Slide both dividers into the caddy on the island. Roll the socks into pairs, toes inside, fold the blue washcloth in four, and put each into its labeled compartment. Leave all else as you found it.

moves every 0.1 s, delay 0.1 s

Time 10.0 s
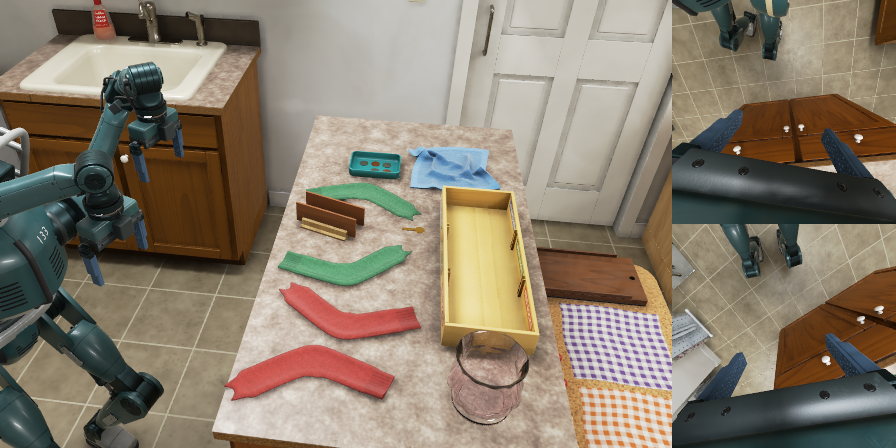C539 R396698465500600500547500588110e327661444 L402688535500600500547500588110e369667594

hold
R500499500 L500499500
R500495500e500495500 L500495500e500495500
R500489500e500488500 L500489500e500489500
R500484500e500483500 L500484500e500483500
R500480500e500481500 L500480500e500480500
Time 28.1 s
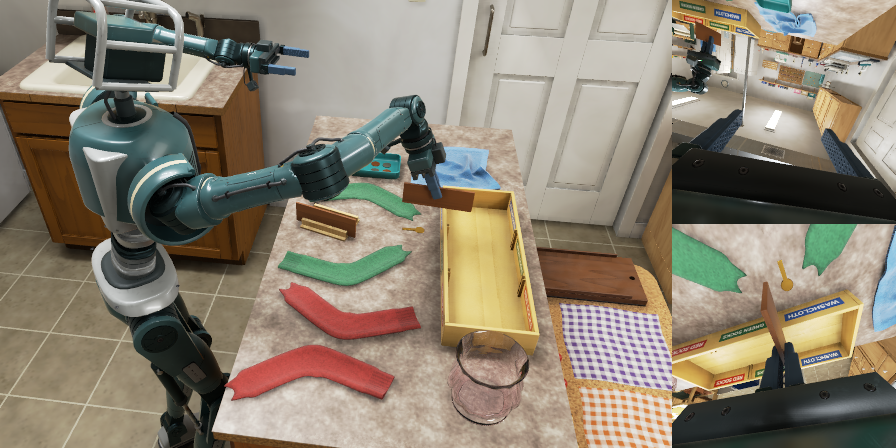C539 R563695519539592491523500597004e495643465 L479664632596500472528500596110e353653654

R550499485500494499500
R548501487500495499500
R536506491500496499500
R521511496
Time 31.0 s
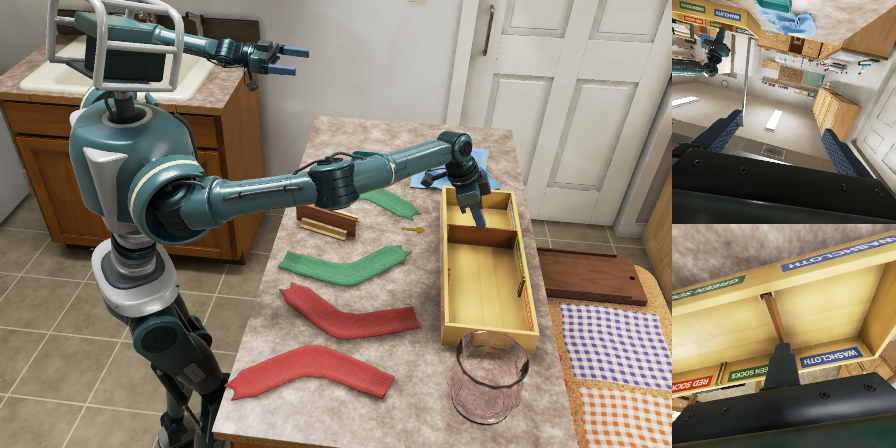C539 R586710513540591495514500599000e501656475 L480664632596500472528500596110e353653654

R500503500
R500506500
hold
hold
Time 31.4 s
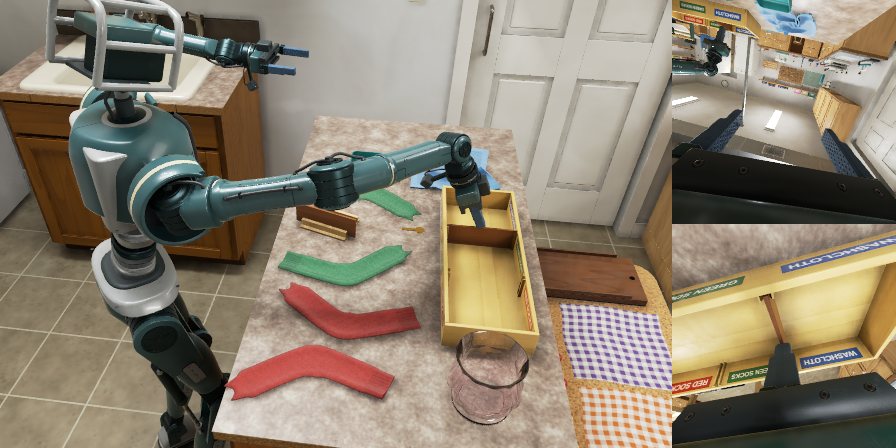C539 R586711513541591495514499599000e501656475 L479664632596500472528500596110e353653654

hold
R500491499
R498479500500500501536
R489469502500501500500
R477471504500502500500
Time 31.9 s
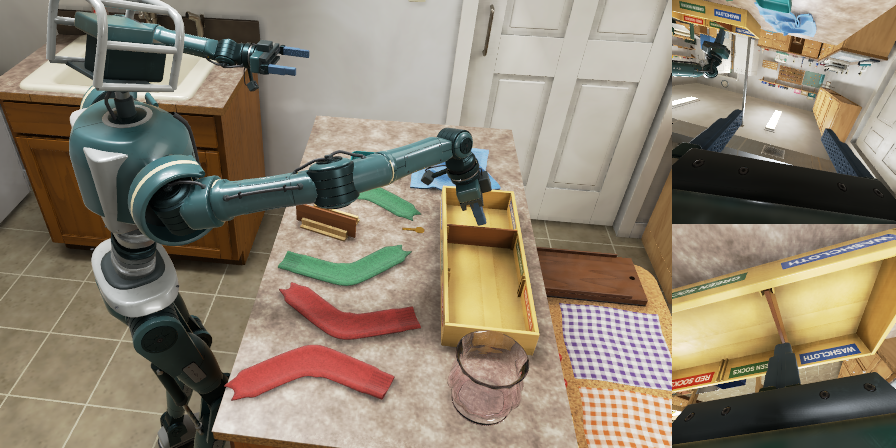C539 R586707512540591495514500599003e501654475 L480664632596500472528500596110e353653654

R463482506500504500500
R453494507500505500500
R448500508500506501500
R447501508500506501500
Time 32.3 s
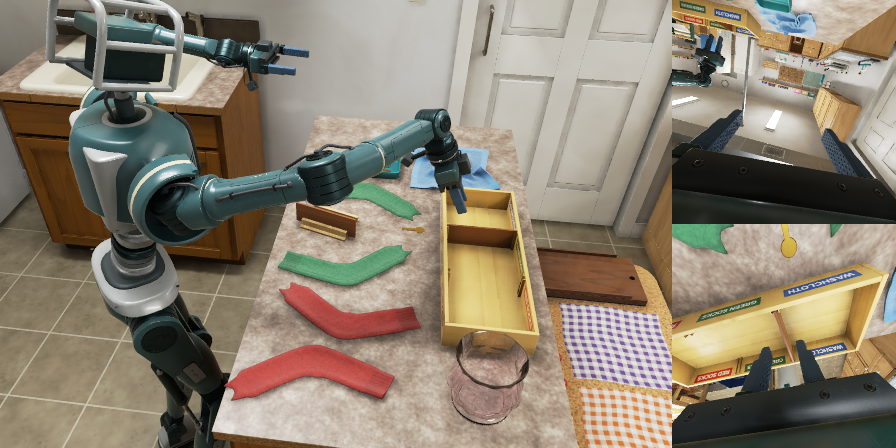C539 R571698515541591493519499598036e497647466 L479664632596500472528500596110e353653654

R447501509500506501500e494497483
R447501509500506501500
R447501509500506501500
R447501509500505501500
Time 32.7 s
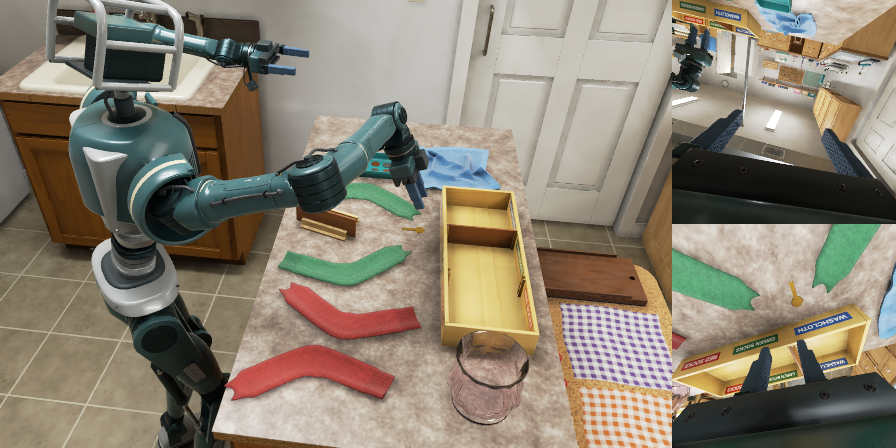C539 R549698519540591489527499596036e494644458 L479664632596500472528500596110e353653654

R447501509500505501500
R447500509499506501500
R447500509499506501500e496487508
R446501510500506501500
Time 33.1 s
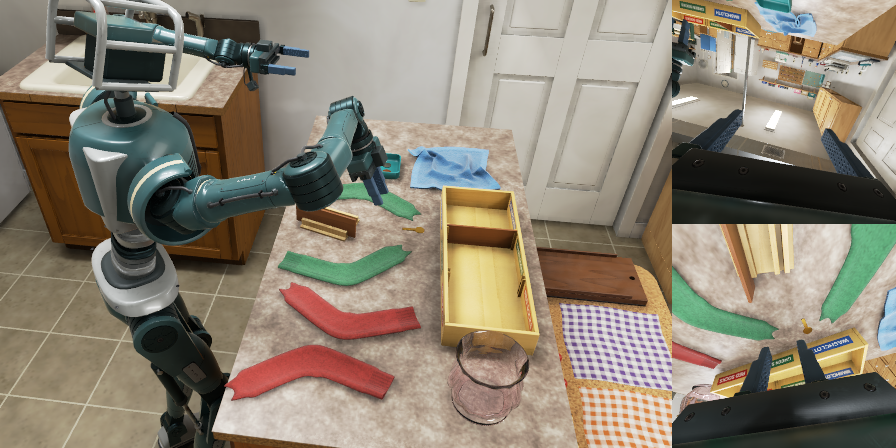C539 R526698523539591486535500594036e492641457 L479664632596500472528500596110e353653654

R446501509500506501500
R449501509500505501500
R460503507500504501500
R472505505500503501500
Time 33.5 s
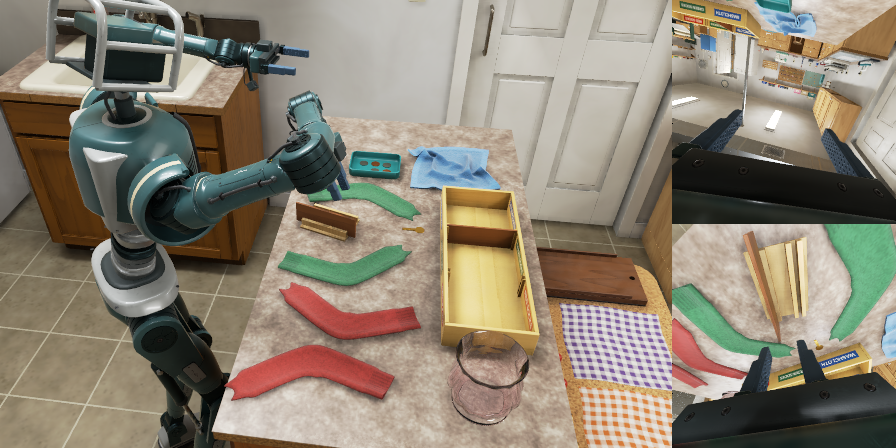C539 R504698527538591483542500591036e491636463 L479664632596500472528500596110e353653653

R486504503
R495502501
hold
hold
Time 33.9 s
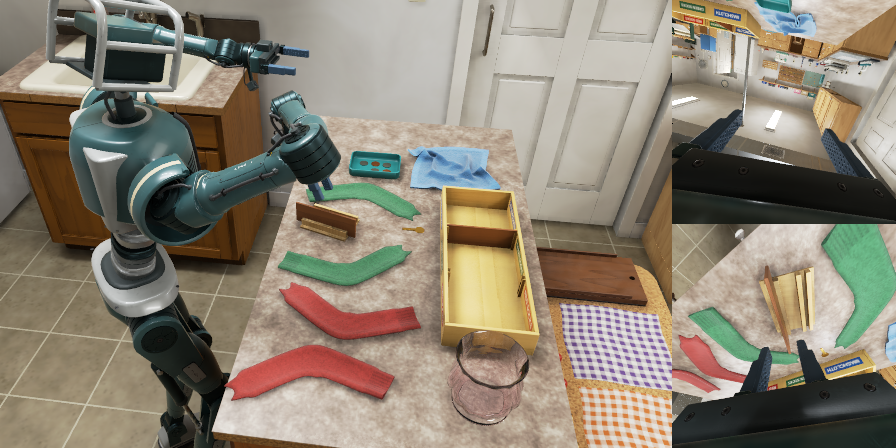C539 R496700528537591482545500589036e491634466 L479664632596500472528500596110e353653653

R501512500e502502502
R502524499e505506504
R502530499500499500500e507510505
R501529499500499500464
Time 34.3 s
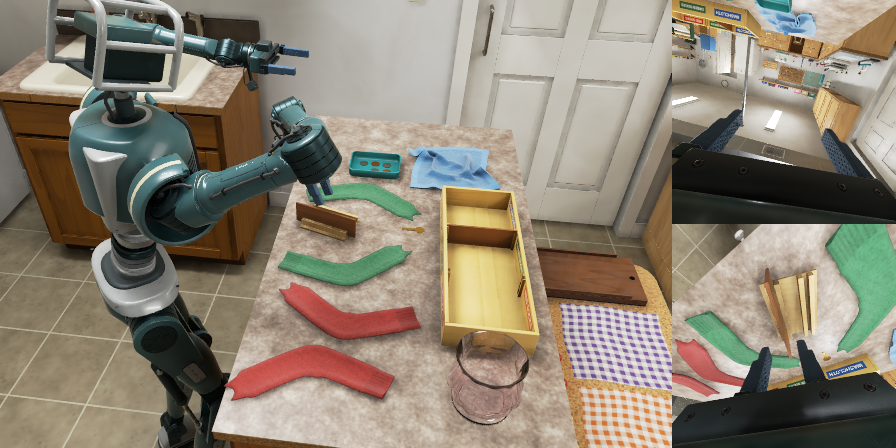C539 R497705528536591482545500589036e492636467 L479664632596500472528500596110e353653654

R500527500
R500523500
R500513500
R500504500
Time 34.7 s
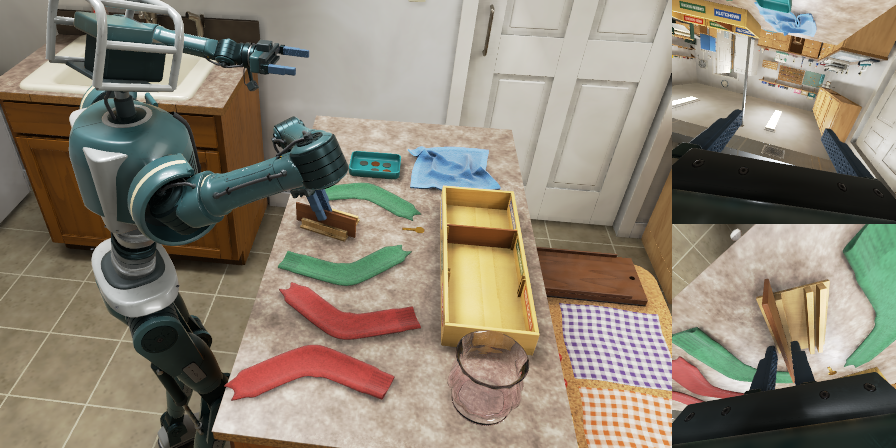C539 R497716528536591482544500590016e495640470 L479664632596500472528500596110e353653654

hold
hold
hold
R500489500
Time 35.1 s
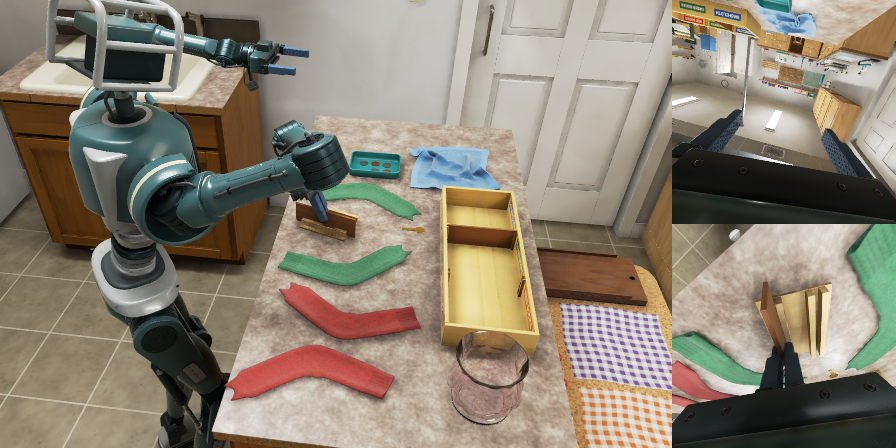C539 R497717528537591482544500590004e495641470 L479664632596500472528500596110e353653654

R500477500
R500467500
R502462499e489484490
R510461494500499500500
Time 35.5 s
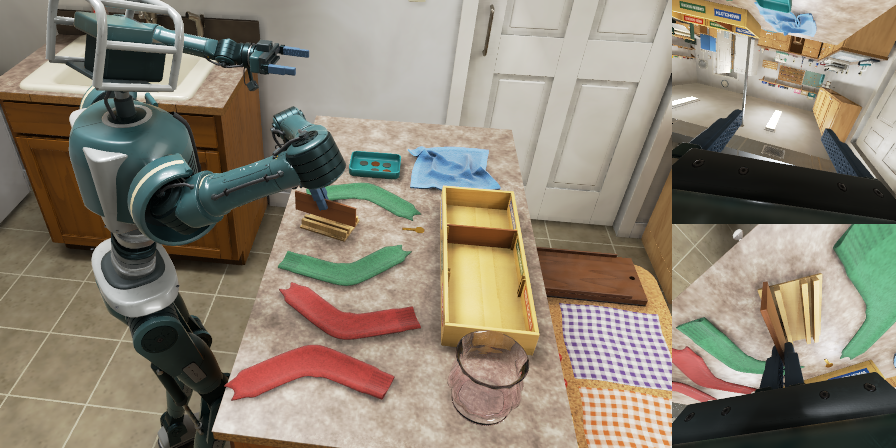C539 R497707528536591482544500590004e493638467 L479664632596500472528500596110e353653654

R520464488500498500500
R532478480500497500500
R541492474500496499500
R545500472500495499500
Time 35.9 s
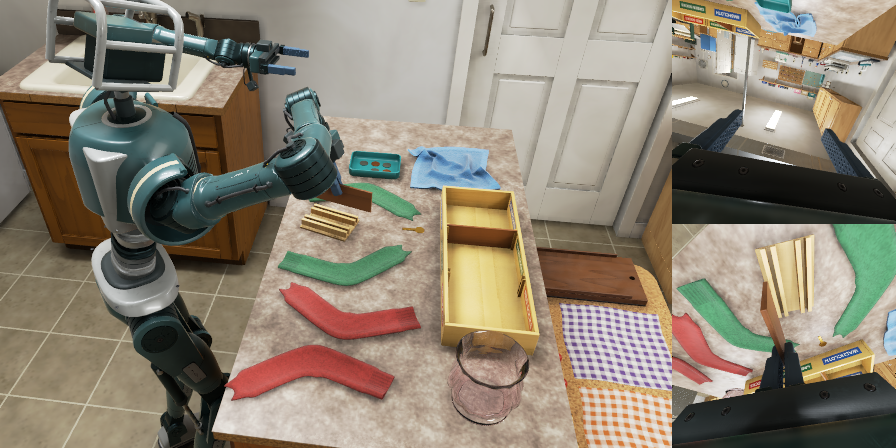C539 R507695521537592484541500591004e489636458 L479664632596500472528500596110e353653654

R546500472499495500500e495517472
R546500472499495500500e494514476
R545500472500495499500e494514479
R545500471500495499500
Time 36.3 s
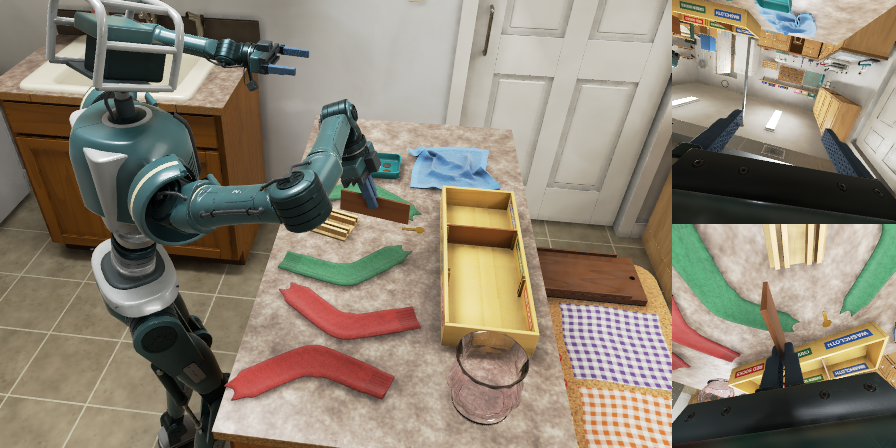C539 R527695509538592486534500594004e487644445 L479664632596500472528500596110e353653653

R545499471500495499500
R545500472500495499500
R545500473500495499500
R545500472500495500500
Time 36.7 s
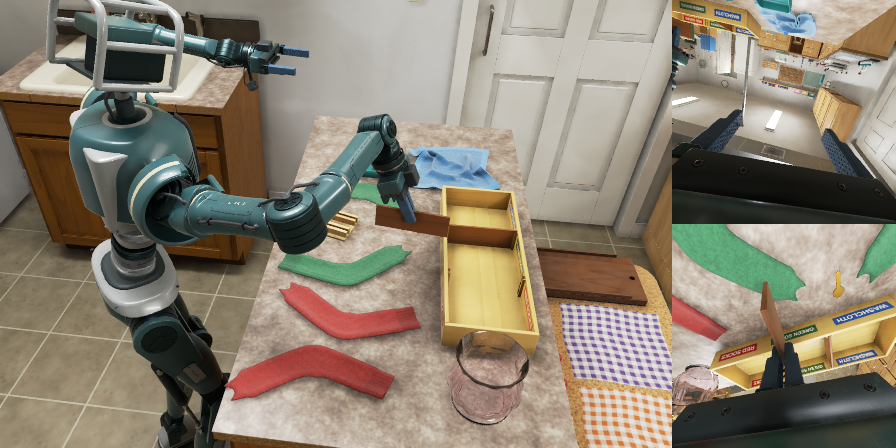C539 R546695496539591489527500596004e486650439 L479664632596500472528500596110e353653653

R545499472500495500500e503503502
R545499472500495499500e504499505
R546499473499495499500
R545499473499495499500
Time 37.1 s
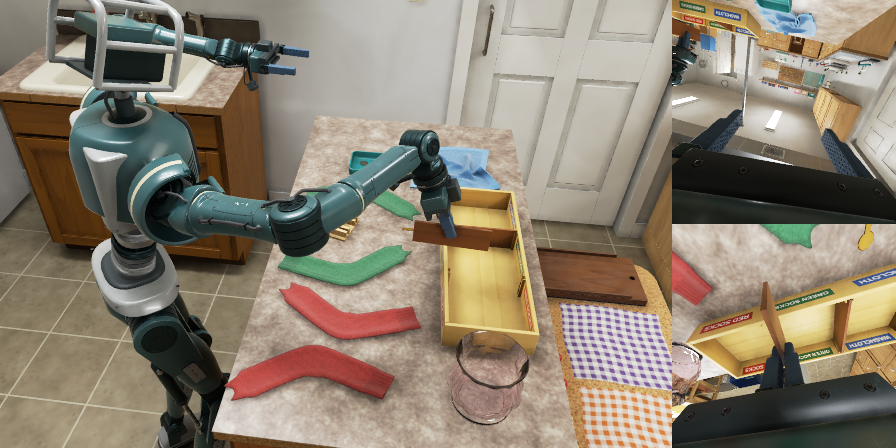C539 R565695484539592492520500598004e487652439 L479664632596500472528500596110e353653654

R543501475500496499500
R532506482500497499500
R519511490500498499500
R508508497
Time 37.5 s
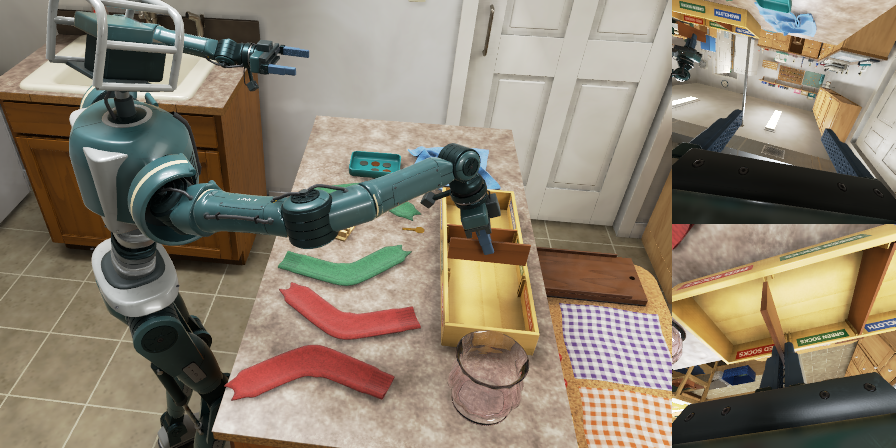C539 R581697474540592494515500599004e491653445 L480664632596500472528500596110e353653654

hold
hold
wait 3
R500500501
hold
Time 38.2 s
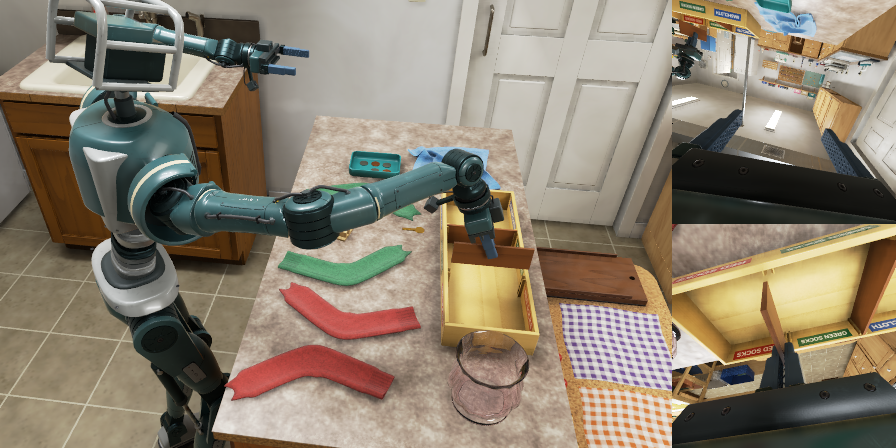C539 R582698473540591494514500599004e492654446 L479664632596500472528500596110e353653654

hold
hold
R499502501499500497500
R499504502499500495500
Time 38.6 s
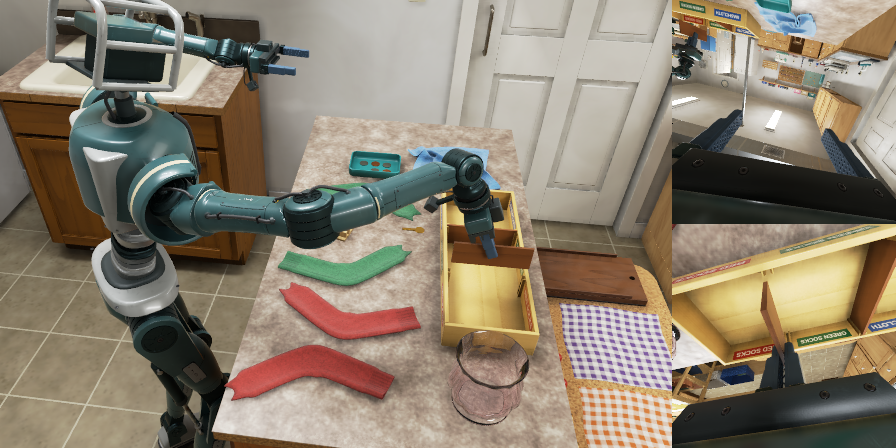C539 R582698474541591494514500599004e492654446 L479664632596500472528500596110e353653654

R498506502500500494500
R498506502500500494500
R499508501500500496500
R499509501500500498500e499508495
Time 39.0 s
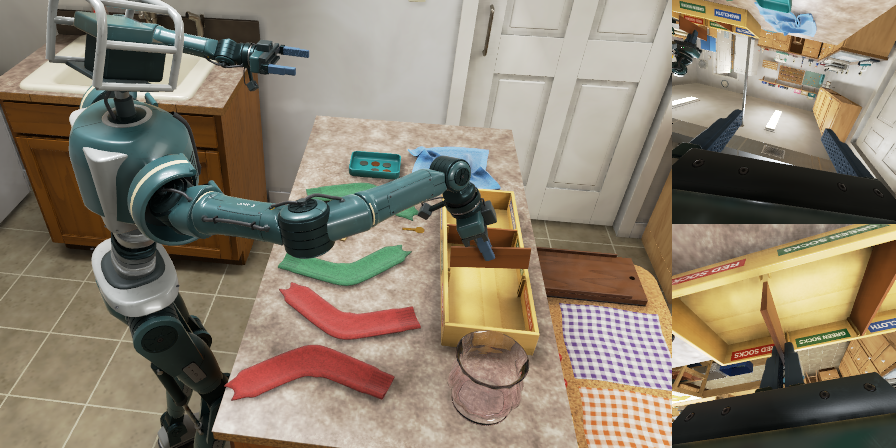C539 R581701475549587493514500599004e490655442 L479664632596500472528500596110e353653654

R499508500
R498506500
R497503501
R496502501
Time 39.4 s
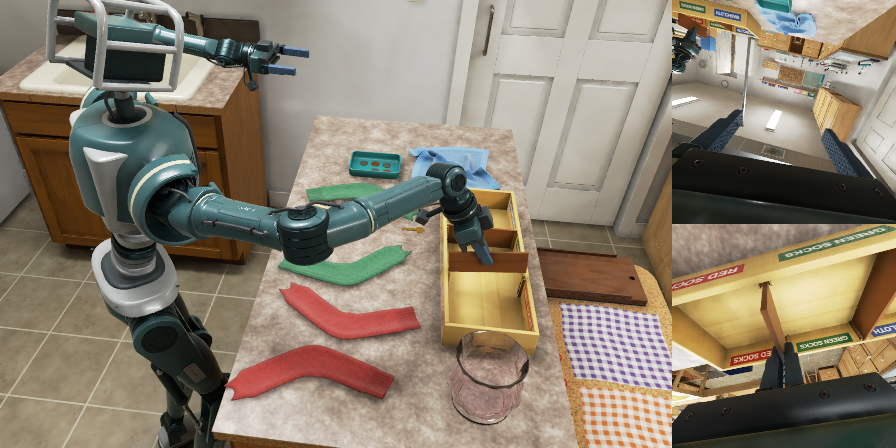C539 R581704475550587493514500599004e489658440 L479664632596500472528500596110e353653654

R498504500500500503500
R500506500501500506500
R501507500501500507500
R501507500501500506500
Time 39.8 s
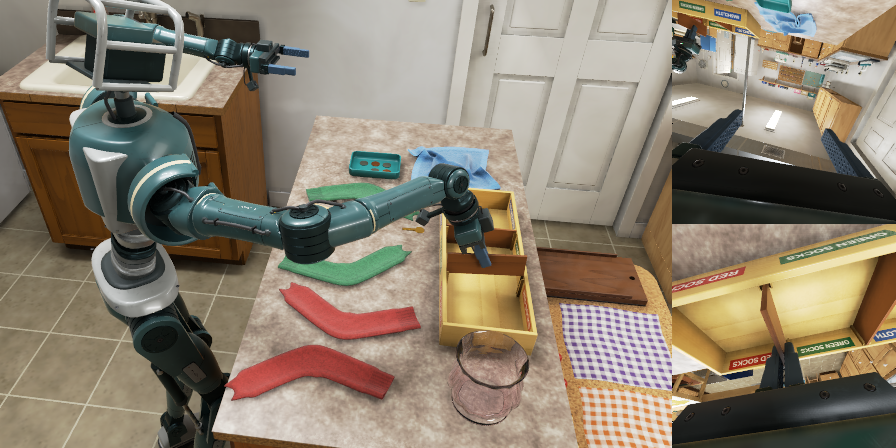C539 R580705475545589494514500599004e490658441 L479664632596500472528500596110e353653654

R501512500500500504500
R501517501500500502500
R501520501
R500520500
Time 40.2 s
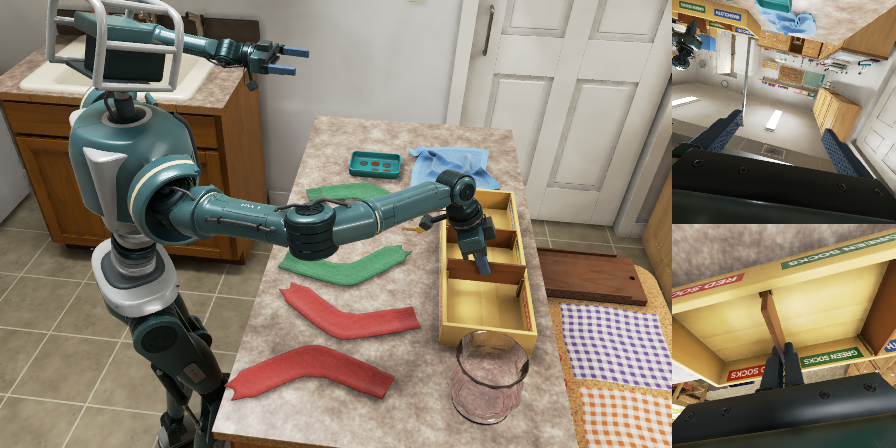C539 R581711475540591494515500599004e492659444 L479664632596500472528500596110e353653654

R500517500
R500513501
R500507501
hold
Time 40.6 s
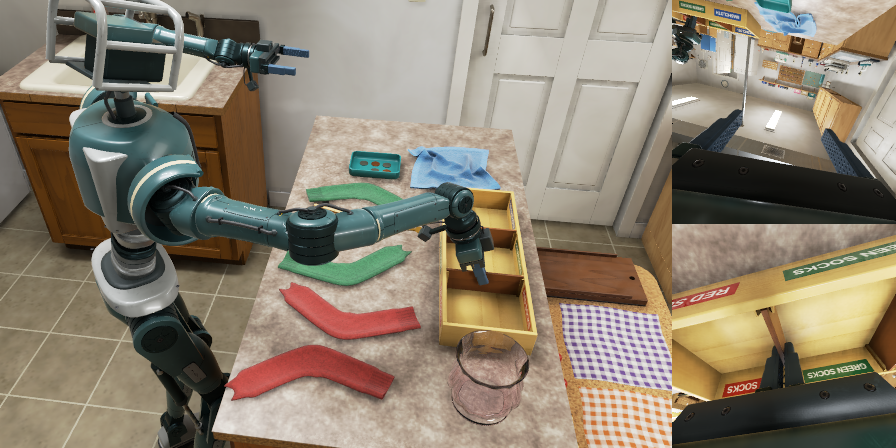C539 R581718475541591494515500599004e492661444 L479664632596500472528500596110e353653654

hold
R500502501500500500526 L501501499500501500475
R500500501 L501501498
R500490500 L500500499e499504501
R500476500500500500517 L499499501e498505501
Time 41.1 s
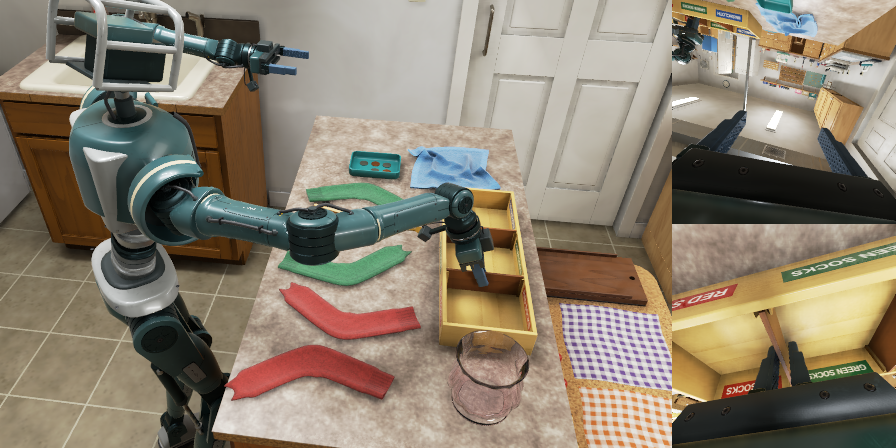C539 R581718475540591494515500599019e492662444 L480664631596500471529500596095e353653653

R498465502501502500500 L499499502e500501500
R496464508502506501500
R491477520505515503500
R486493532509524504500
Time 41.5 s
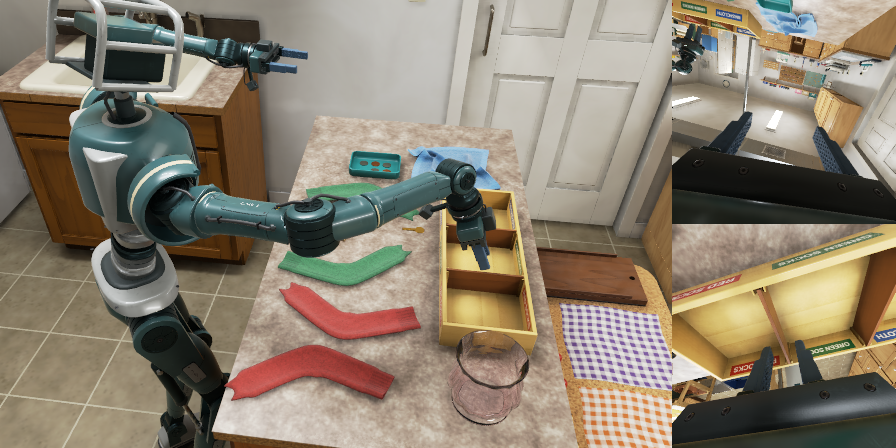C539 R579704477539592494521498598032e492658445 L479664632596500471529500596085e353654654

R483501538510529505500
R482501538510530505500e506491520
R481500538511530505500
R481500538511530505500
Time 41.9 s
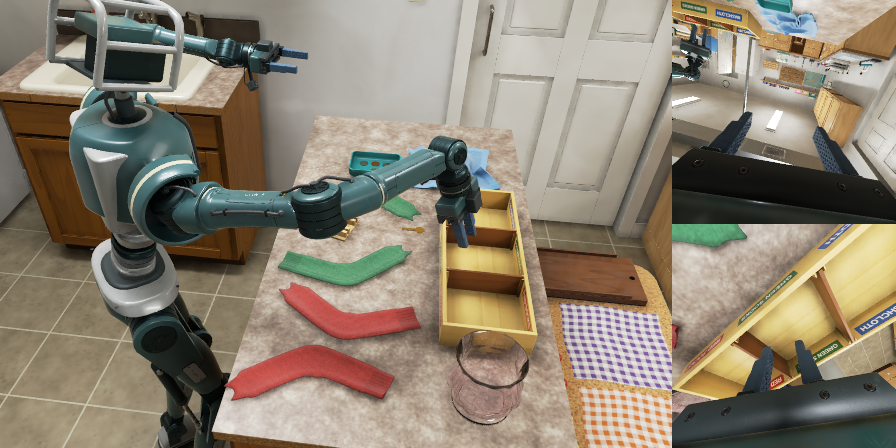C539 R572703493530595493560487579032e495654452 L479664632596500471529500596085e353654654

R482501539510530505500
R482501539509531505500
R482500538508531505500
R482500538507531505500
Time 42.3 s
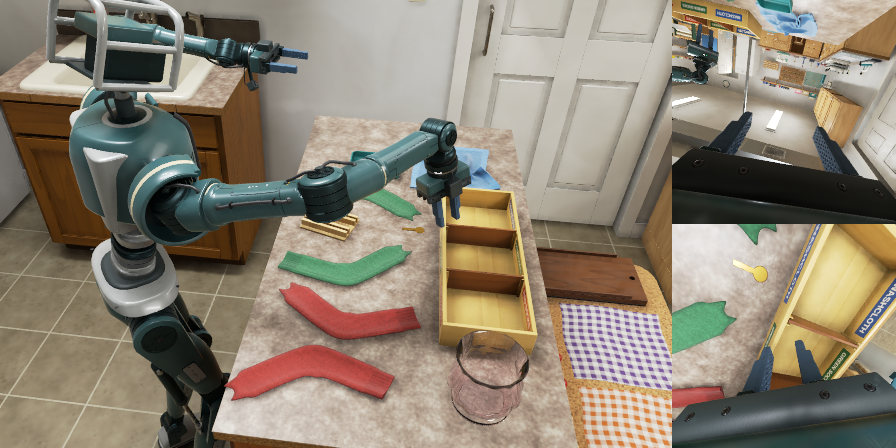C539 R565704508521598495586484548032e497652461 L479664632596500471529500596085e353654654

R482500538505531505500
R482500539504531505500e503494531
R482500539504531505500
R482500538505531505500
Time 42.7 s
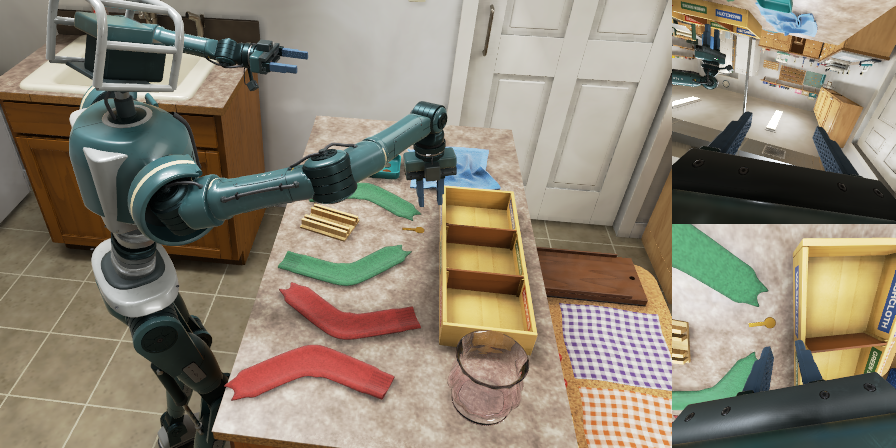C539 R557704526511599495599489498032e499650473 L479664632596500471529500596085e353654654

R482500538505531506500
R483501536504530506500
R488507527503522504500
R493513515502513502500
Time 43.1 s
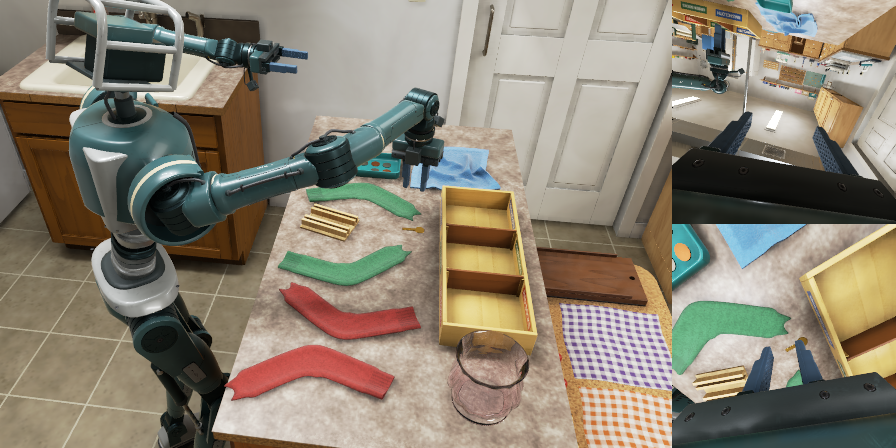C539 R549704542501600499589498455032e500650485 L479664632596500471529500596085e353654654

R497510506
hold
hold
R500500500500500500500
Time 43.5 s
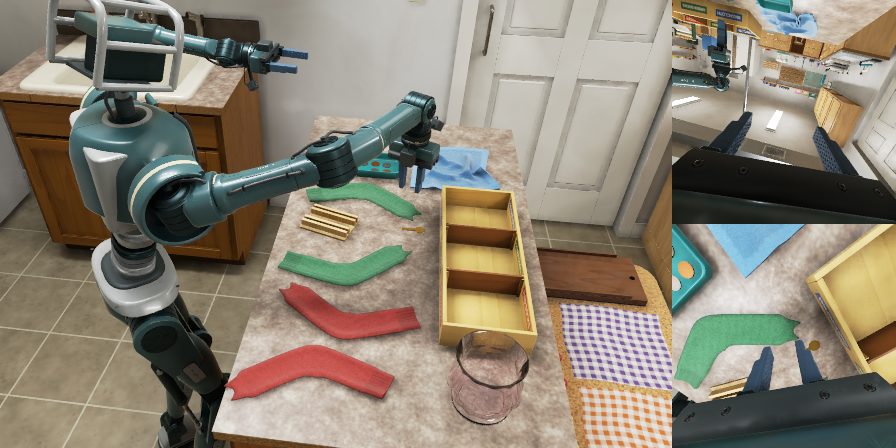C539 R548707545500600500586500448032e500652487 L479664632596500471529500596085e353654654

R500502500
R500513500500498500500
R500525501500497500500
R500534502500497500500
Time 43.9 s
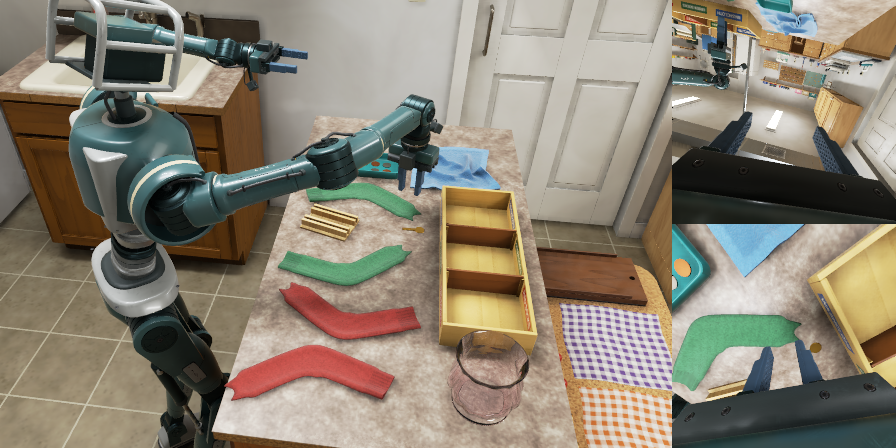C539 R548711545500600500586500450032e500653487 L479664632596500471529500596085e353654654

R500535502500498500500
R500529501
R500520500
R500510500
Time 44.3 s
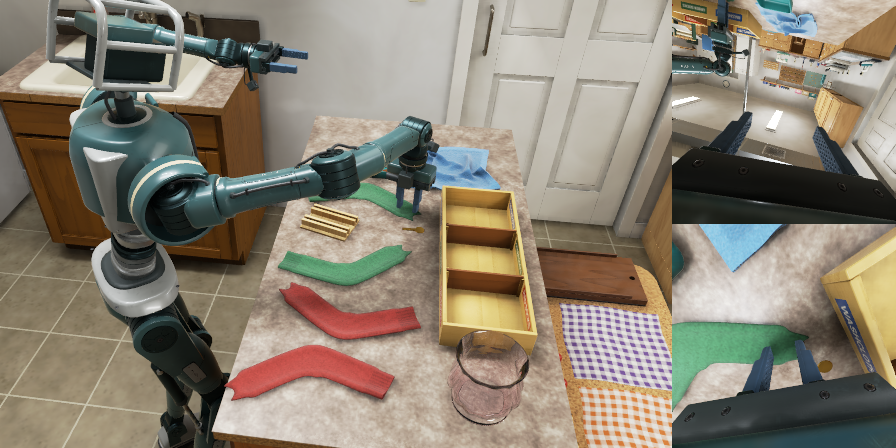C539 R548724546500600500588500452032e502659488 L479664632596500471529500596085e353654654

hold
R500500500
R500500500500499500490
R500500500500499500490
R500500500500500500490
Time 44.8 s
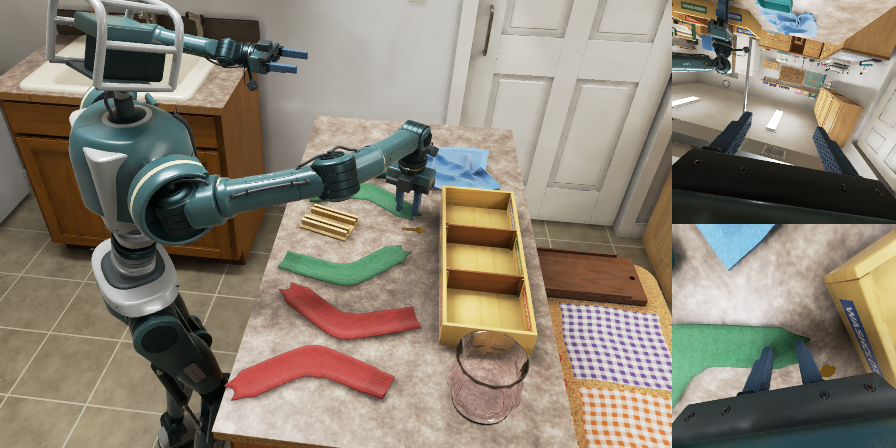C539 R548726546500600500588500452032e502660488 L479664632596500471529500596085e353654654

R500500500500500500490
R500500500500500500490
R500500500500500500493
R500500500500500500494
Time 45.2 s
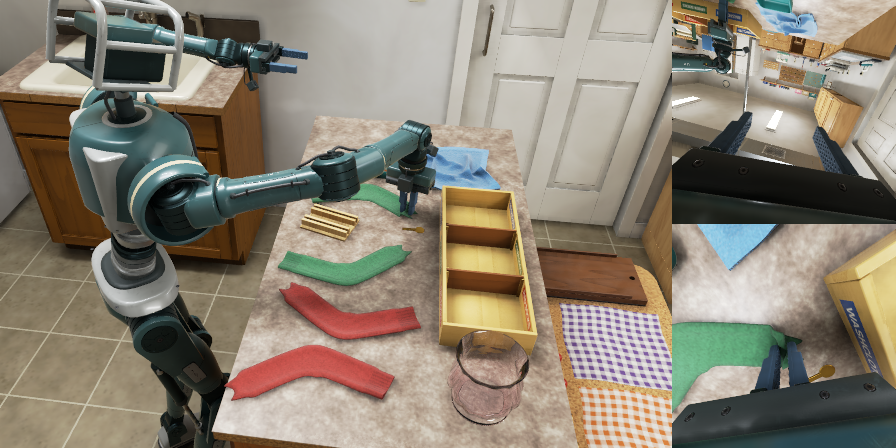C539 R548726546500600500588500452012e502660488 L479664632596500471529500596085e353654654

hold
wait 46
R500501499
hold
hold
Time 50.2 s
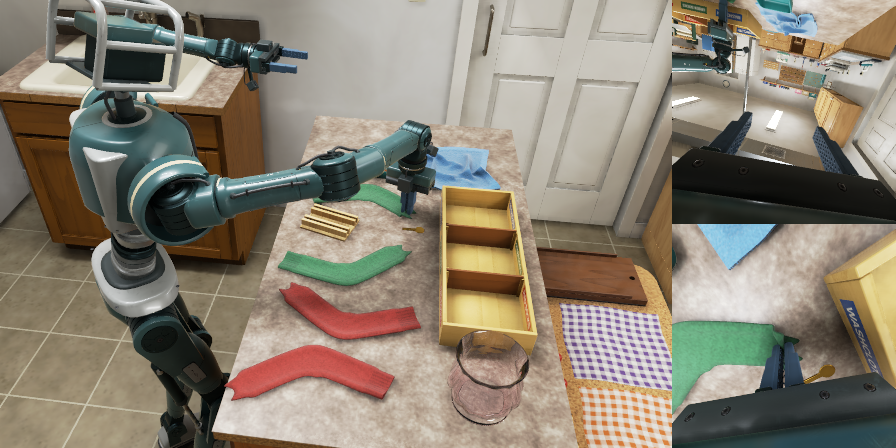C539 R548726546500600500588500453004e502660487 L479664632596500471529500596085e353654654

hold
R499489500e498491500
R498478501
R495469504 L499500500
R491467506
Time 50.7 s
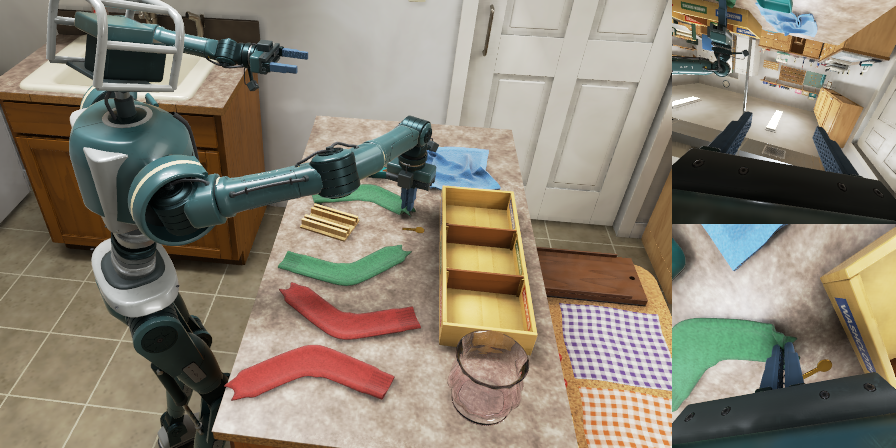C539 R548721546500600500588500452004e501657487 L479664632596500471529500596085e353654654

R485461508
R480455511
R477452512
R476452513
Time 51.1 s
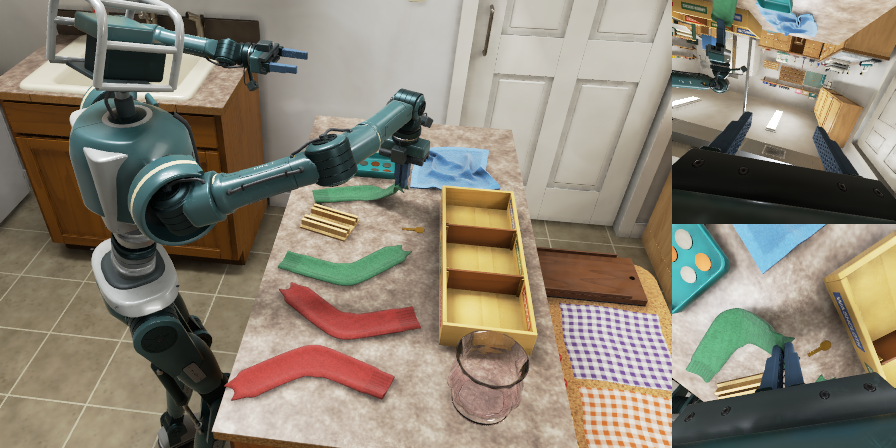C539 R542705549500600500588500452004e499649487 L479664632596500471529500596085e352654654

R477452512
R477452512
R477452512e486476512
R477452513
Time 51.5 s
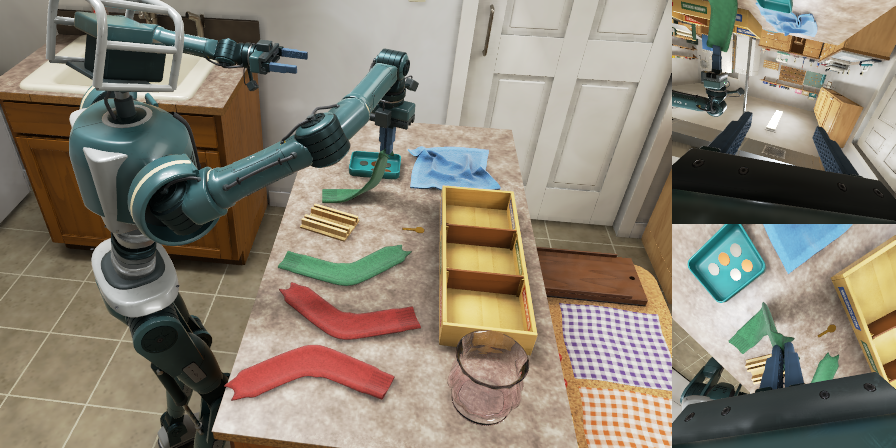C539 R532684554500600500588500452004e495640490 L479664632596500471529500596085e352654654

R478452513
R478452511500501500500
R482452506500504500500
R485455499500508500500
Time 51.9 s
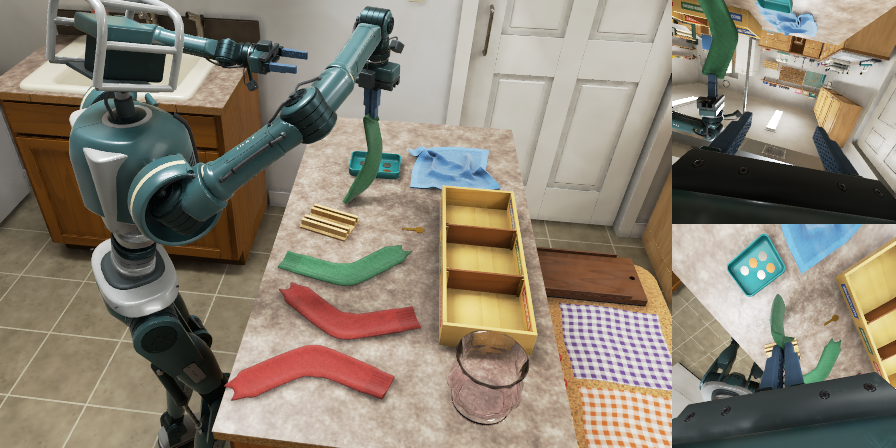C539 R523665559500600500588500452004e488631497 L479664632596500471529500596085e352654654

R482472488500518501500
R477491479500527501500
R475500473500532500500e497487459
R474500473500534500500e493487460
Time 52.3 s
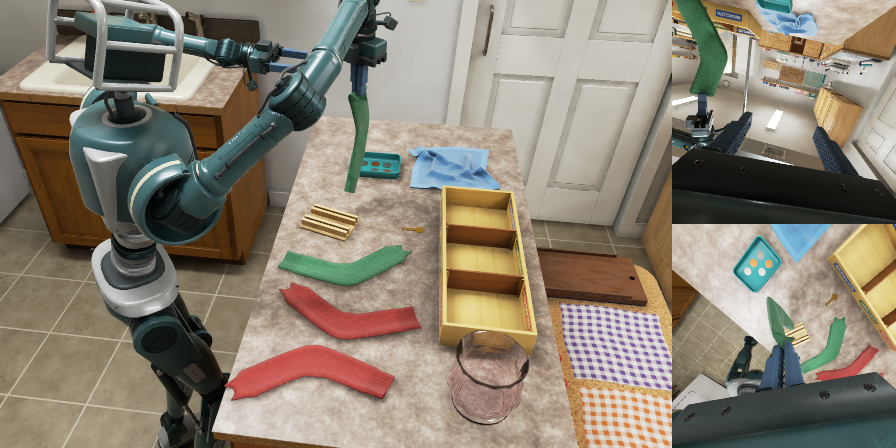C539 R515650557500600500577500436004e484624493 L479664632596500471529500596085e352654654

R473500474500534500500
R474500474500534501500
R475500474500534501500
R475500473500533501500
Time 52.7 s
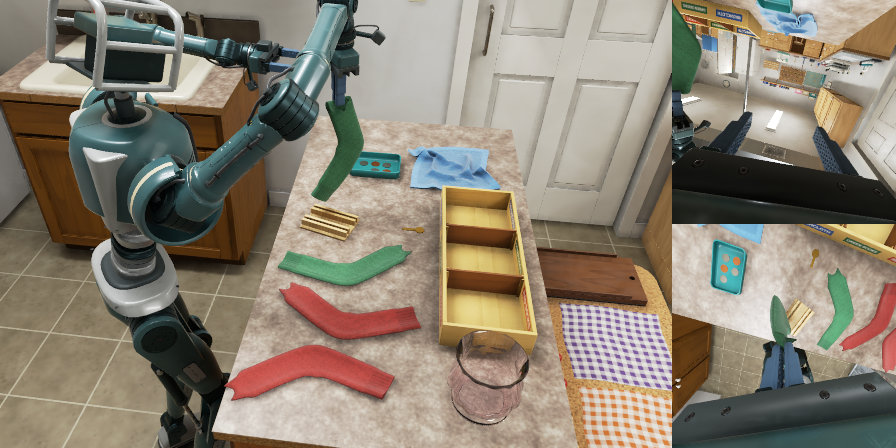C539 R502650544501600500532500405004e481620476 L479664632596500471529500596085e352654654

R474500474500533500500
R474500474499534500500e482492471
R474499474499534501500e482493472
R474499475500534501500e489501473
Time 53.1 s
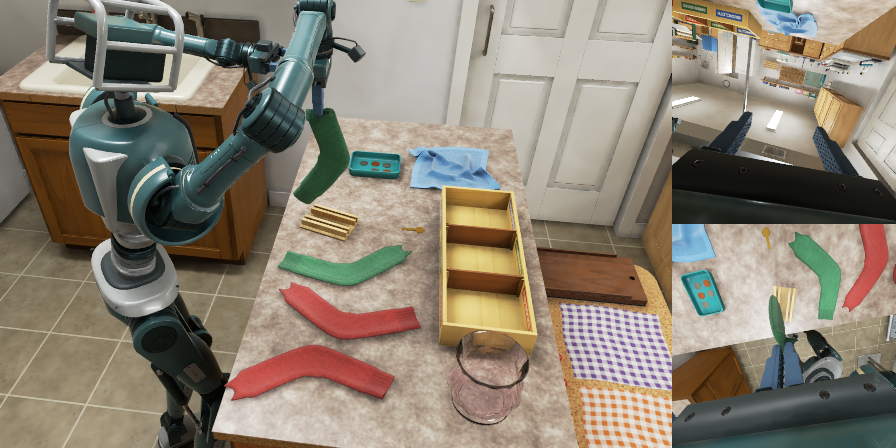C539 R491651533501600500483500401004e475617463 L479664632596500471529500596085e352654654

R474500475500533500500e495508474
R474500474500533500500e497510475
R474499474500533501500e497511476
R475500475500533501500e494509477
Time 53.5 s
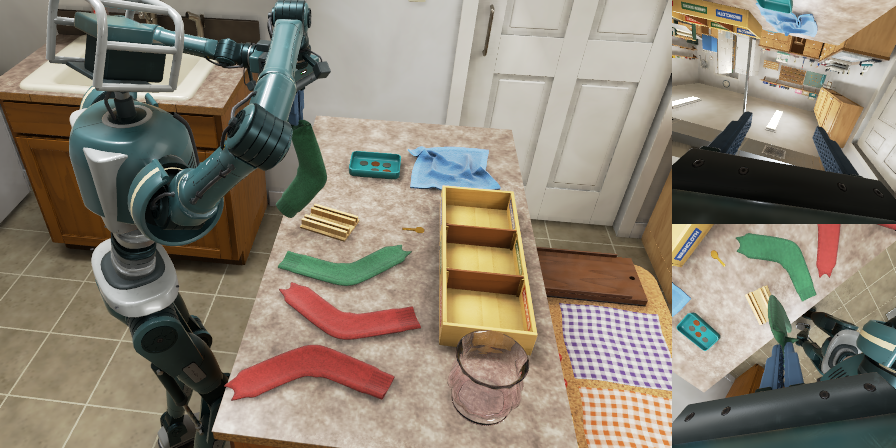C539 R480651522501600500438501421004e471619451 L479664632596500471529500596085e352654654

R479500479499527501500e494507482
R485500485499520500500e498506488
R492500492499511500500e500505494
hold
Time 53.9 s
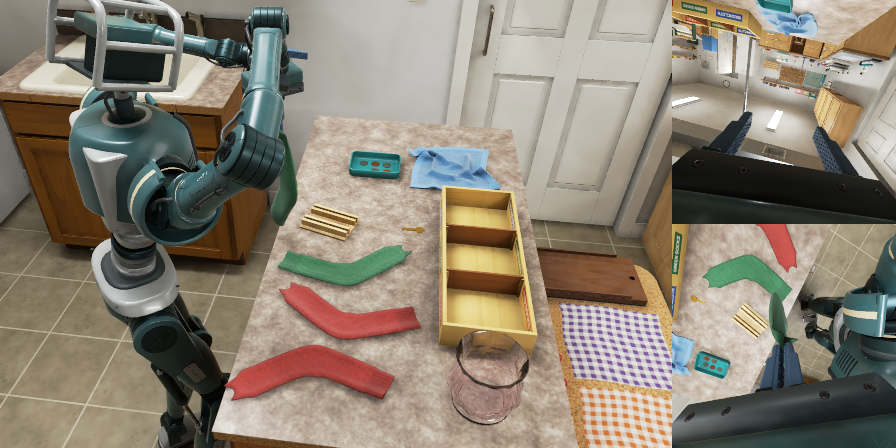C539 R471651513501600500413501452004e469623443 L479664632596500471529500596085e352654654

hold
R500500501500500501500
R500500500
hold
